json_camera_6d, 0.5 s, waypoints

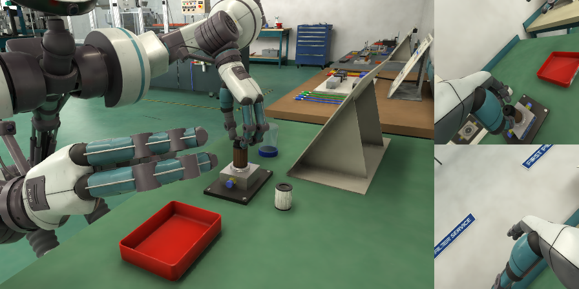R -46 8 366, 92 -21 34, 33 -7 -94, 119, tips 21 -13 152, 30 130 154, 6 130 155. L 55 -20 768, 2 92 38, -60 -30 75, 34, tips 22 -31 153, 34 -85 154, 9 -85 154. Camera 393, -2 -93 -37
{"right": {"position": [-0.046, 0.008, 0.366], "rotation": [-0.219, -0.976, -0.007, 0.329, -0.067, -0.942], "gripper": 0.119, "thumb": [0.021, -0.013, 0.152], "index": [0.030, 0.130, 0.154], "middle": [0.006, 0.130, 0.155]}, "left": {"position": [0.055, -0.020, 0.768], "rotation": [-0.803, 0.242, -0.545, -0.596, -0.300, 0.745], "gripper": 0.034, "thumb": [0.022, -0.031, 0.153], "index": [0.034, -0.085, 0.154], "middle": [0.009, -0.085, 0.154]}}

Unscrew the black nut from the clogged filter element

{"right": {"position": [-0.046, 0.008, 0.366], "rotation": [-0.220, -0.976, -0.008, 0.328, -0.066, -0.942], "gripper": 0.119, "thumb": [0.021, -0.013, 0.152], "index": [0.030, 0.130, 0.154], "middle": [0.006, 0.130, 0.155]}, "left": {"position": [0.055, -0.019, 0.766], "rotation": [-0.994, -0.030, 0.100, 0.104, -0.374, 0.922], "gripper": 0.034, "thumb": [0.021, -0.031, 0.153], "index": [0.034, -0.085, 0.154], "middle": [0.009, -0.085, 0.154]}}
